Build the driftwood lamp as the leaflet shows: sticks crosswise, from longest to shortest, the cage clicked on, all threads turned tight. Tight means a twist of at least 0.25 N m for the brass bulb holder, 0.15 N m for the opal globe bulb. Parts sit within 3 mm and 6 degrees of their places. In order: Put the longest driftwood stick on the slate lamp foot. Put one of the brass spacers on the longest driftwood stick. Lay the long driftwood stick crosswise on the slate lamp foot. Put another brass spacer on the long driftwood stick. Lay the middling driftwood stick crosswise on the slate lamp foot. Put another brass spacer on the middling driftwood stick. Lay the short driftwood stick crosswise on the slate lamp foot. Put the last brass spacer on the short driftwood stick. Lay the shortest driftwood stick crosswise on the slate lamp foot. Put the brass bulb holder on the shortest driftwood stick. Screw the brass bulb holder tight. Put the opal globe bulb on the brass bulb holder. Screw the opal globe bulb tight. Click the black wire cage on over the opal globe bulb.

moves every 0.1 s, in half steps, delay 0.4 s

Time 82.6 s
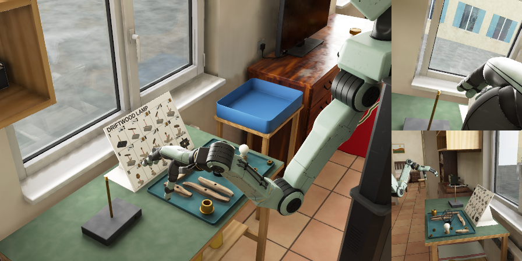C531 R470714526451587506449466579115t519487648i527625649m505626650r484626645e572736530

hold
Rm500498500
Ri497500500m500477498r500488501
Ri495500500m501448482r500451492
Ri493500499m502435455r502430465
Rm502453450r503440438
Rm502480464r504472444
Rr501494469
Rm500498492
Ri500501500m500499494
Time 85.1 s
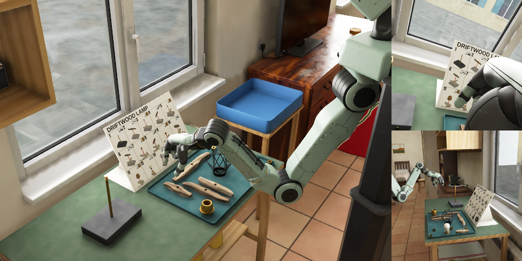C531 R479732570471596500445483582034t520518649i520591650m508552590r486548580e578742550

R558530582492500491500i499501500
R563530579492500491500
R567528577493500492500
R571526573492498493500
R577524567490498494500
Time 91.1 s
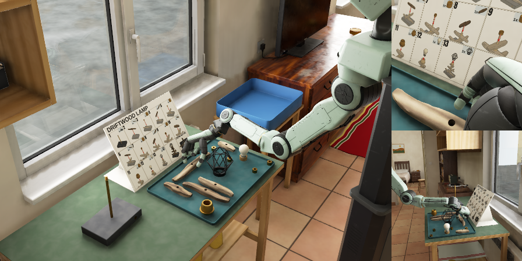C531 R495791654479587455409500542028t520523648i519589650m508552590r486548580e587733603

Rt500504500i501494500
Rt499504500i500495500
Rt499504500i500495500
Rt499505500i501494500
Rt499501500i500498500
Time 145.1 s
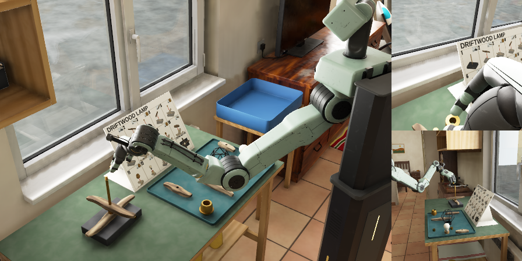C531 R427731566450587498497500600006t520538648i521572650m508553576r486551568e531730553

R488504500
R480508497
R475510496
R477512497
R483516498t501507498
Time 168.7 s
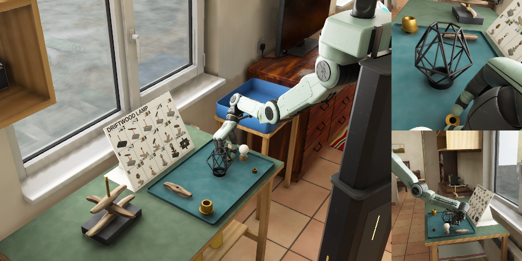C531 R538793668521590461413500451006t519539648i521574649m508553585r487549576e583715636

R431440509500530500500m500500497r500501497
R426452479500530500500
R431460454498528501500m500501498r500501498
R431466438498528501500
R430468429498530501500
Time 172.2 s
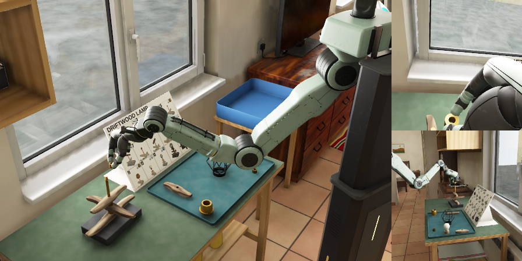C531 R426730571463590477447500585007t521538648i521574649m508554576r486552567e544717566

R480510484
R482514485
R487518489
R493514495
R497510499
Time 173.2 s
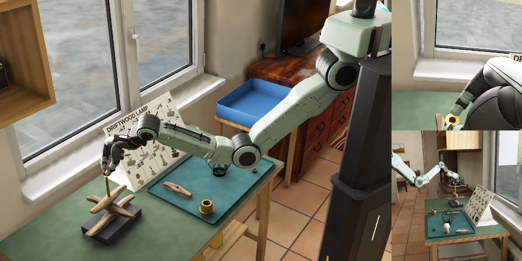C531 R420735567463590477446500584006t520539648i521574649m508554576r486552567e542714564

hold
hold
hold
R501508502
R501514502
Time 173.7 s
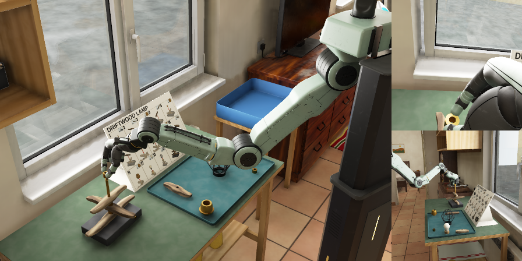C531 R420738566463590477446500584006t520539648i521574649m508554576r486552567e543715564

R500518500
R500524500
R501542502
R501560502
R501566502
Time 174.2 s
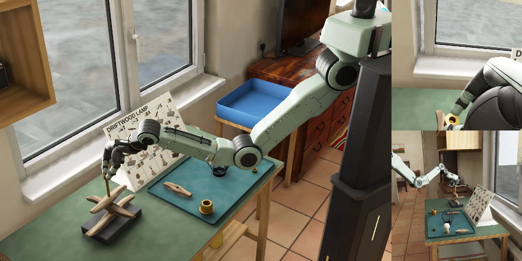C531 R420740566463590477446500584006t520539648i521574649m508554576r486552567e543715564

R501562502t501509497i502490497
R500544500t500503499i500497499
R500526500t500499500i500501500
R500510500
Ri500501500
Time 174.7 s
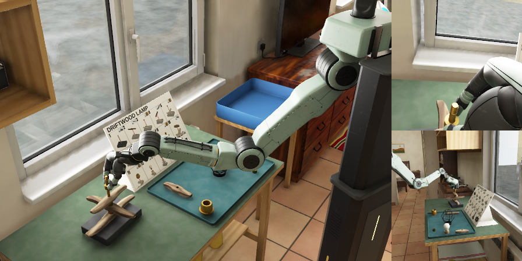C531 R420753566463590477446500584006t520539648i521574649m508554576r486552567e545718565

Rt501500500i500501500
Rt500497500i499503500
Rt500493500i499507500m500499503r500498504
Rt500492500m500499504r500497507
Rt499495500i499505500m500499509r500497509
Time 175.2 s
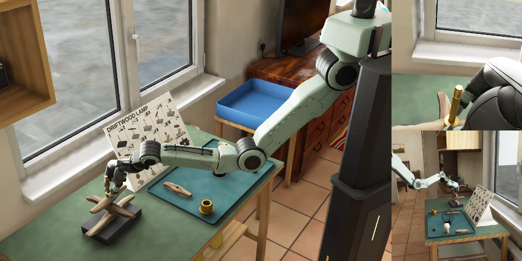C531 R420760566463590477446500584009t520537648i521575650m508554576r486552567e546718565

R503498501m500499507r500499507
R507486505500502500500m500501505r500500505
R519478513500504500500t500498500i500503500m500500503r500500503
R546486525497514504500t500494500i499506500m500500503r500500502
R572502538497524506500m499500503
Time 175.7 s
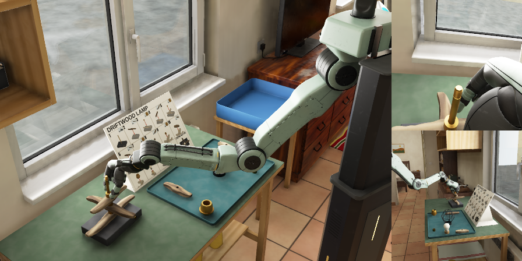C531 R420760566463590477446500584019t520529648i520582650m508553581r487549574e546718565

R586518546498530508500i500503500r500500501
R589528548496534509500m500500502
R591534547496536509500
R588534547498538508500
R588534547499538510500
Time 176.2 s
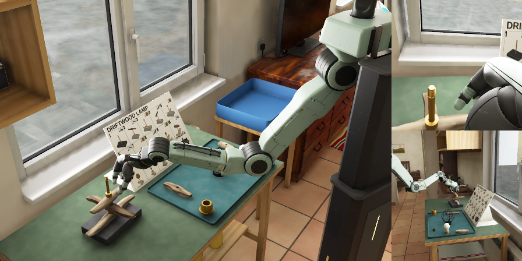C531 R429757572458589480456499590027t519524648i519588650m508553588r487549579e555725566

R591534547500536509500
R591534547500536509500
R588534547500538509500
R588534547502538508500
R587534545503538510500
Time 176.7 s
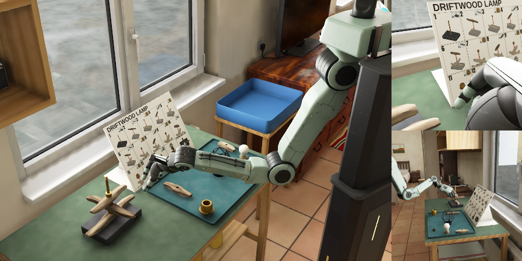C531 R453764586445583493488500599029t519523648i520589650m508553590r487548580e576736568

R585532544503536510500
R578530541504532507500
R558524529503524505500
R536514519502516503500
R515506510503510501500
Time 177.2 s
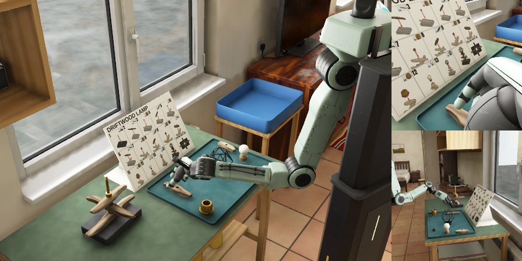C531 R477773600439578514522500597029t519523648i520589650m508553590r487548580e594741570

R504504503
R500502500
hold
R498500501
R493508504
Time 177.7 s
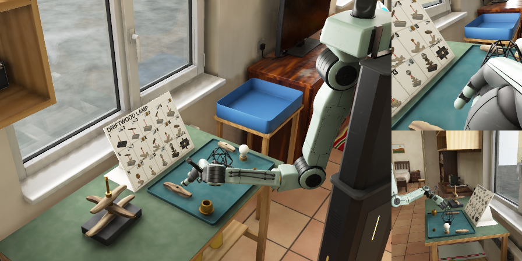C531 R491778607439574528541500591029t519523648i520589650m508553590r487548580e602742571

R482518508
R468532513
R459544516500498500500
R466546512
R480542509t500501500
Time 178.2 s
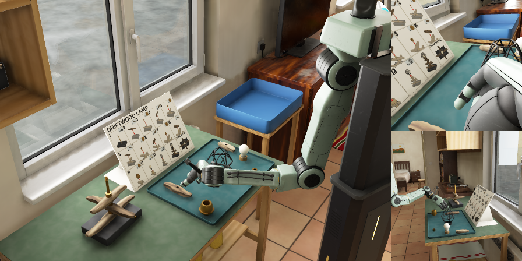C531 R490779608439574528541499591029t519523648i520589650m508553590r487548580e601742570

R493536504t501504500i500496500
R500528500
R499514498i500496500
Rt500503500i500496500
hold
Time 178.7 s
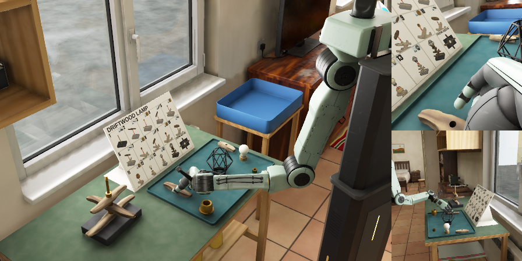C531 R481791611439574528541499591029t519523648i520589650m508553590r487548580e592741570

Rt500503500i500496500
Ri500496500
Rt499503500i500496500
Ri500496500
Rt500503500i501496500
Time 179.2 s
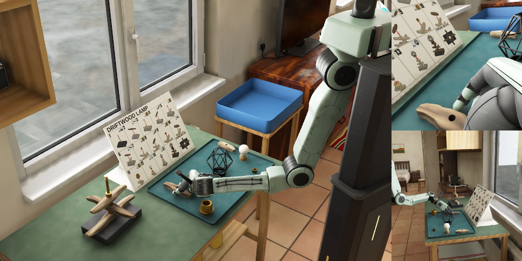C531 R481794611439574528541499591021t520528648i520583650m508553590r487548580e592741570

Rt500499500i500500501
Rt501505499i501495498m500500498r500500499
Rt501511498i501489497m500499496r500500496
Rt501515497i502485496
Rm500500496r500500496
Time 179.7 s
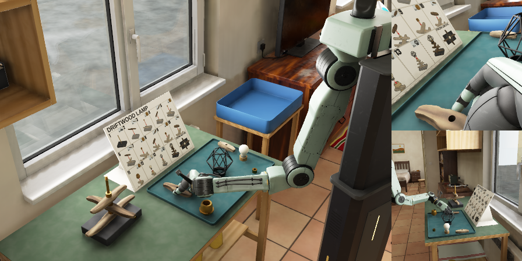C531 R481794611439574528541499591016t519531648i521579650m508553590r487548580e592741570

Rt501516496i502485496m500500496r500500497
Ri502484495m500500496r500500497
R500498500m500500496r500501497
R500486500t502516496m500500496r500501497
R497470499
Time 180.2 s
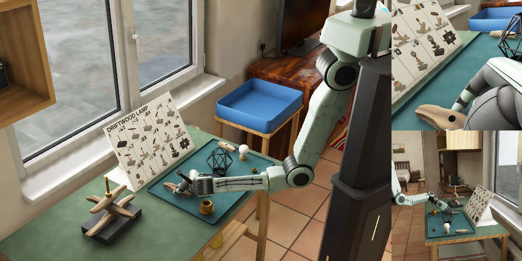C531 R481794611439574528541499591013t519532648i521577650m508552585r487549575e592741570

R487448489m500500496r500501497
R471432477500498500500
R453428462t502517496m500501498r500501497
R441434453500498500500m500502499r500501498
R437436448500496500500r500501499
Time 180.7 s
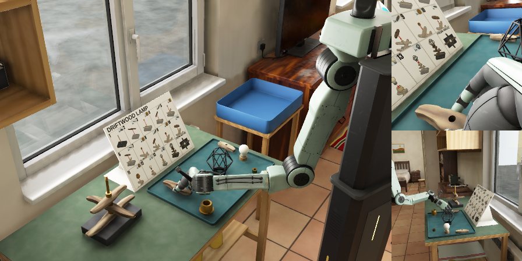C531 R481790611439574528541499591013t519532648i521577650m509552579r487550571e592741570

R437436448
R437436448500496500500
R437436448
R439436449498496501500
R439436449
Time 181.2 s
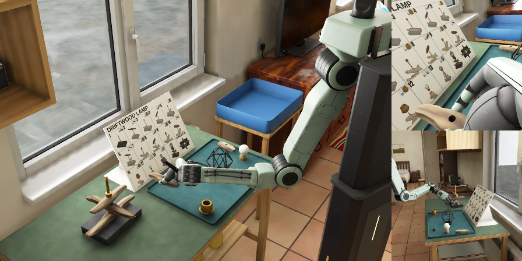C531 R467770599438574526538499592014t519532648i521577650m509554576r486551567e580738567

R437436448500496500500
R437434448500496500500
R439436449500496500500
R439436449500496500500
R441438453498496501500
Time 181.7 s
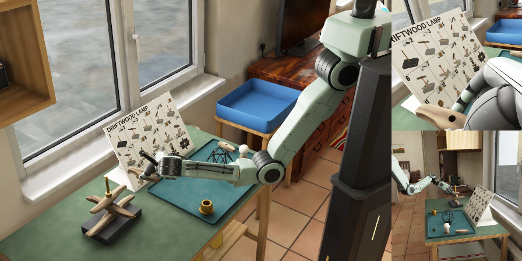C531 R451754586437574524536500593014t520532648i521577650m509554576r486551568e562729560

R448444456498496501500
R461460467
R477474479500498500500
R491488492
R499496498
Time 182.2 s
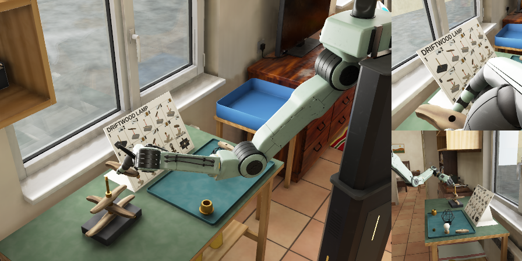C531 R433735570437574522533499594014t520532648i521577650m509554576r486551568e544714552

hold
hold
R491502500
R481506499
R474510499
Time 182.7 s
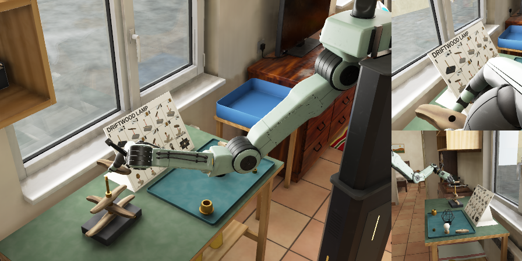C531 R428730566437574522532499595014t520532648i521577650m509554576r486551568e538707549

R474514499
R478514498
R486514499
R491512500
R496512500
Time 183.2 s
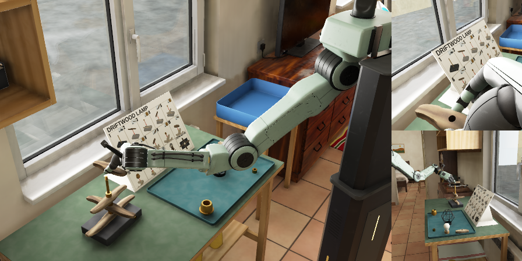C531 R425732566437574522532499595014t520532648i521577650m509554576r486551568e536704548

R500510500
R500510500
R500510500
R500508500
R503508501
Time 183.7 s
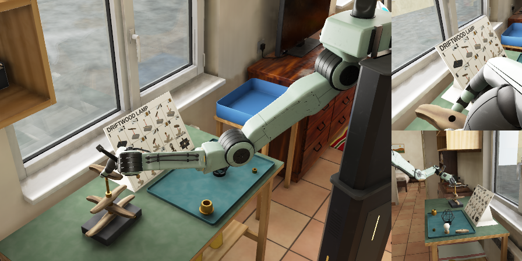C531 R420736566437574522532499595014t520532648i521577650m509554576r486551568e532700548

hold
hold
R500496500
R503484501499500498500
R519470501
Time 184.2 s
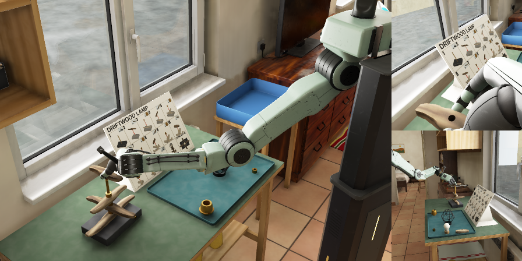C531 R421737566436574522532500595014t521533648i521577650m509554576r486551568e533700548

R536466503
R539474503
R527484503
R513496502
R502500499
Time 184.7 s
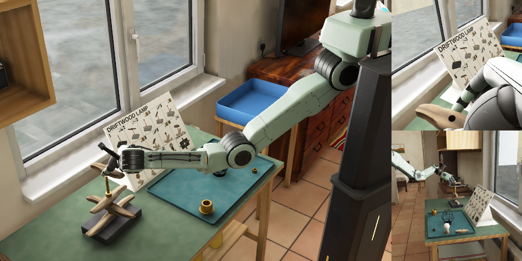C531 R423733566437575521532500595014t520533648i521577650m509554576r486551568e534702548

hold
hold
R493502499
R483504498
R474508499
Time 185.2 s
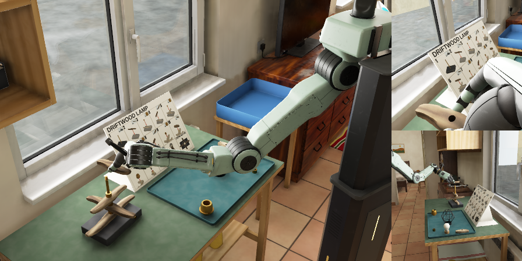C531 R428730566437574521532500595014t520533648i521577650m509554576r486551568e538708549

R471514498
R477516499
R486516499
R493512499
R497510499
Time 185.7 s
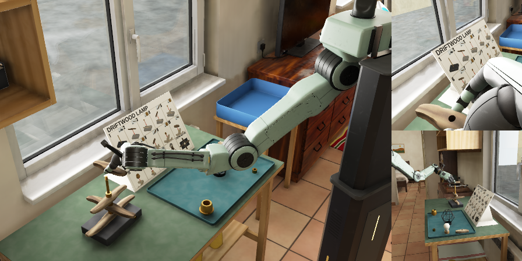C531 R424732566437574522532500595014t520533648i521577650m509554576r486551568e536704548

R500510500
R500510500
R500512500
R500510500
hold
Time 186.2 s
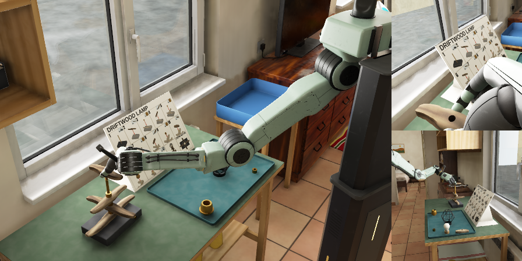C531 R421736565437574522532500595014t520533648i521577650m509554576r486551568e532700548

hold
hold
R501506502
R501512502
R501516502
R500520500
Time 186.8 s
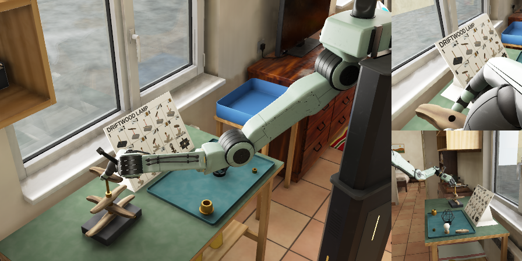C531 R420738565437574521532500595014t520533648i521577650m509554576r486551568e532700548

R500534500
R503552501t500517495
R500552500
R501548502
R501536502
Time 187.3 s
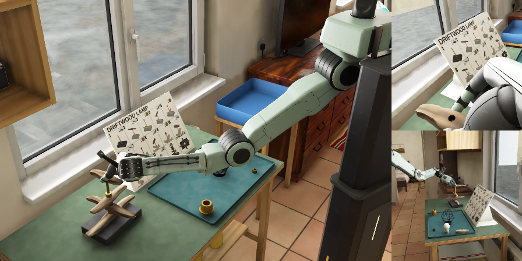C531 R421742565437574521532500595014t520532648i521577650m509554576r486551568e532700548

R501522502
R501510502
hold
hold
hold
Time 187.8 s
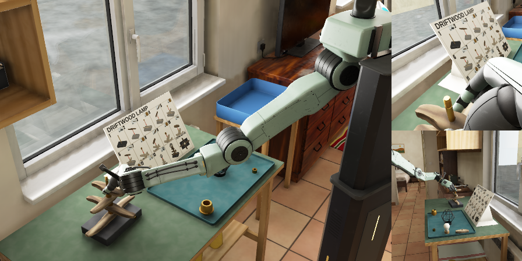C531 R421755565437574522532500595014t520532648i521577650m509554576r486551568e531697547

Rt500509498i501492498
Rt500501500i500500501
Rt500499500i500501500
hold
R500500500t500500499i500501499
Rt500500499
Rt500496500i499505500m500500501r500500501
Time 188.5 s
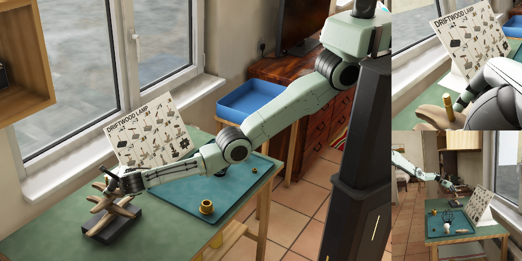C531 R421756565437574521532500595015t520531648i521577650m509554576r486551568e530697547

Rt500491500i499510500m500499506r500498505
Rt500491501m500498509r500499506
Rt500496500m499498509r500499506
Rt500501500m499500507r500499506
Rt500502500r500499506
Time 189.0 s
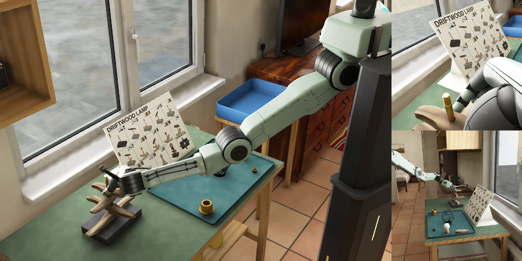C531 R421756566437574521532500595019t519529648i520580650m509554576r486551568e530697547

Rm500500503r500499504
Rm500500502
hold
Rr500500501
hold
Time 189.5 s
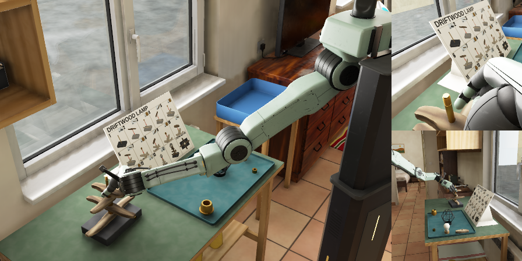C531 R421756566437574521532500595029t520523648i520589650m508552588r487549577e530697547

Rt500503500i500498500
Rt500505500i500496500
hold
Rt500504500i500496500
Rt500503500i500496500
Rt500503500
Rt500503500i500496500
Rt500504500i500496500
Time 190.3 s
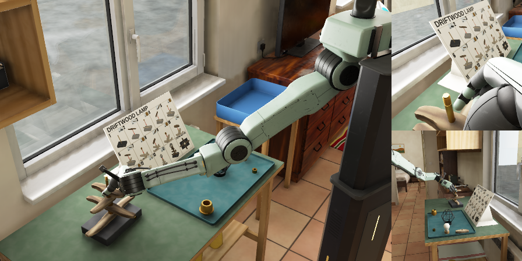C531 R421756565437574521532500595023t520527648i520586650m508552589r487549580e530697547

Rt500499500
Ri500496500
Ri501496500
hold
Ri500496500
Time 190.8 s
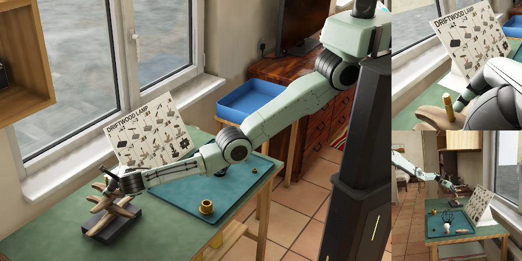C531 R421756565437574521532500595018t520530649i520582650m508552589r487549580e530697547

Rt500501500i499500500
Rt500508499i500494499m500500499r500500498
Rt501515497i502488496m500500496r500500496
Rt501518496i503483495
Rm500500496r500500496
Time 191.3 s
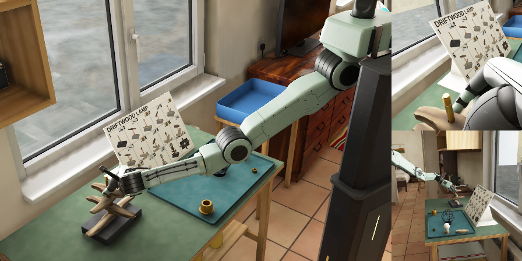C531 R421756566437574521532500595017t520528649i521577650m508552590r487549580e530697547

Rt501518496i502483495m500500496r500500497
Rm500500496r500500497
R500500500500502500500m500500496r500501497
R500500500500506500500m500500496r500501497
R499500498500508500500
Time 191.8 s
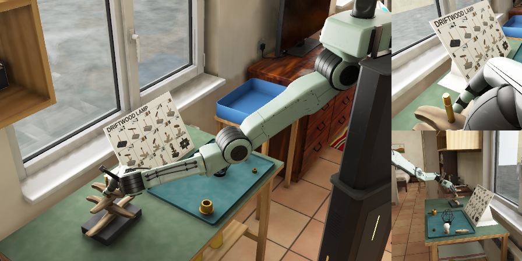C531 R421756565437574521532500595014t519531649i521576650m508553586r487549576e530697547

R499500498500508500500m500500497r500501497
R502500499t500509498i501491498m500500499r500500499e473444488
Rt500499500i500499500m500500502r500500501e488476495
R503498501i500501500m500500502
Rt500499500
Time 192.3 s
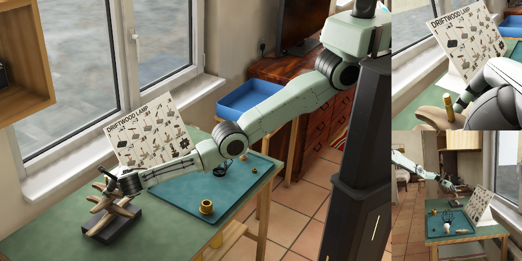C531 R420756565437574524536500593014t519531649i521576650m508553579r487550571e527691546

hold
R500500500500500500500t500499500i500501500
Rt500495500i499505500m500500501r500500501
R500498500t500491500i499512500m500500503r500499504
Rt500493500m500501505r500499506
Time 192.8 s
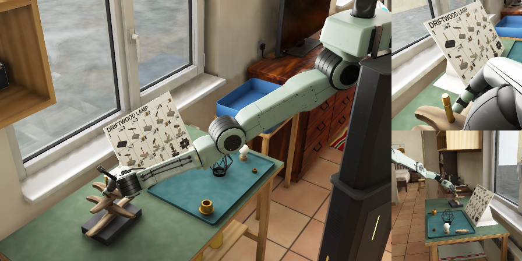C531 R421756565438574525537500593017t519529649i521578650m508553580r487550571e525685545

Rt500497500i499506500m500501505r500499506
Rt500501500m500500506
Rr500500502
hold
Rr500500501
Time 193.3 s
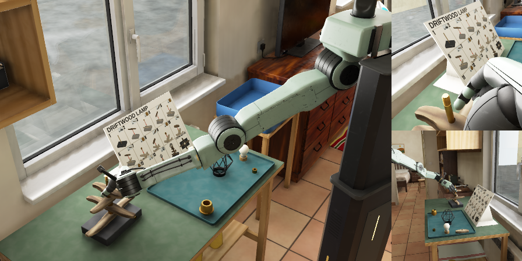C531 R421756565438574525537500593029t519522649i520588650m508553583r487549575e524685545

Rm500500501
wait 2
R502492499
R503484498
R508484498
R509484500t500504500i500496500
R515488503500498500500t500505500i501494500
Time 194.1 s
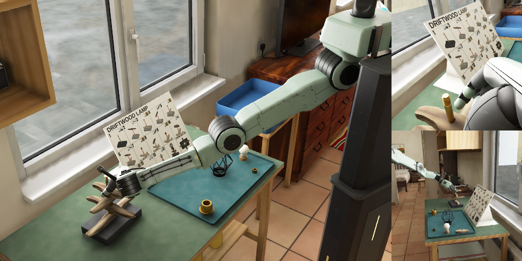C531 R421755565438574525537500593029t519523649i519589650m508552589r487549579e524685545

R523490508500496500500t500505500i501494500
R526492510500494500500t500505500i501494500
R525492511500494500500t500504500
R524492510502494499500t500504499i500495499
R525492509502494499500t500501500i500499500
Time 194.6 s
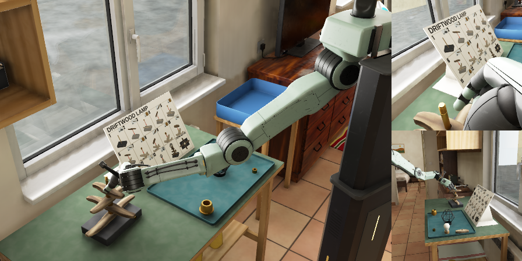C531 R424751565438575524536500593023t520526649i520585650m508552589r487549579e531697546

R537500516500492500500t500501500
R546506525500488500500
R552508528499486498500
R556508530499484498500
R564512535501482497500
